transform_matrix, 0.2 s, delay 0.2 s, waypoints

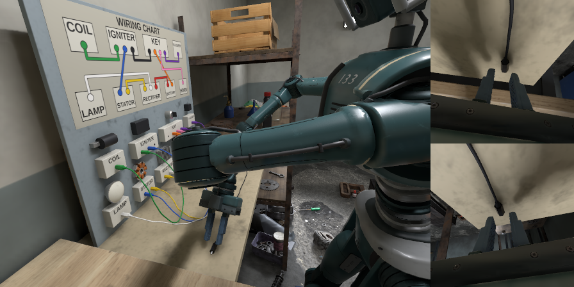R 449 -449 37, 3 -57 -82, 100 7 -1, 25. L 408 149 36, 7 57 -82, -99 11 0, 26. Base. Camera 201 580 471, 37 -87 -32, -93 -37 -6
right matrix: -0.066 0.997 0.033 0.449 0.819 0.074 -0.569 -0.449 -0.570 -0.010 -0.822 0.037; gripper: 0.025
left matrix: -0.086 -0.994 0.066 0.408 -0.813 0.108 0.572 0.149 -0.576 -0.005 -0.817 0.036; gripper: 0.026
base: 0.000 0.000 0.000

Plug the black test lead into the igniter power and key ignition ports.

right matrix: -0.067 0.997 0.034 0.448 0.819 0.074 -0.568 -0.449 -0.569 -0.010 -0.822 0.017
left matrix: -0.093 -0.993 0.075 0.408 -0.815 0.119 0.568 0.149 -0.573 -0.008 -0.820 0.018
base: 0.001 0.000 0.000
